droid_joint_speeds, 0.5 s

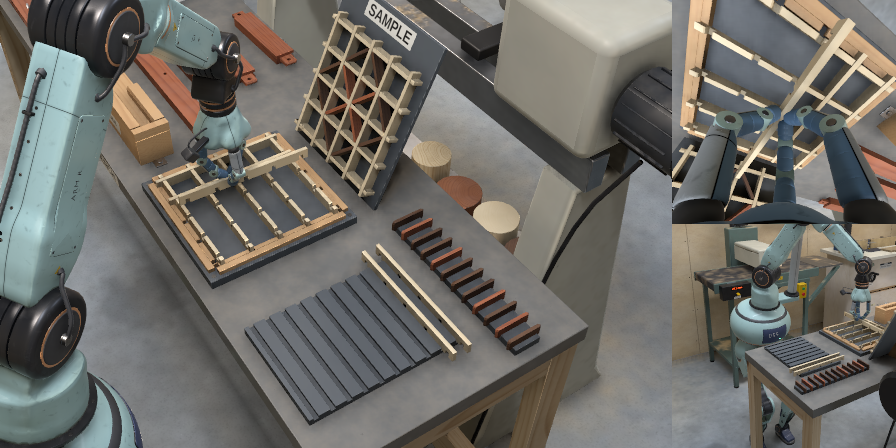R joints -34 21 106 -9 45 -49, 382 260 91, 2 -1 -100, 2 100 -1, 1, tips 0 -12 145, 5 5 143, -5 5 143. Torso joints 244. Base. Camera -65 -781 1092, 38 59 -71, 84 -55 -1

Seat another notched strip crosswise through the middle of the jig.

[0.00, 0.09, 0.03, 0.00, -0.12, -0.02, 0.85, 0.000, 0.000, 0.000, 0.000, 0.000, 0.000, 0.000, 0.000, 0.000, 0.000, 0.000, 0.000, 0.000]
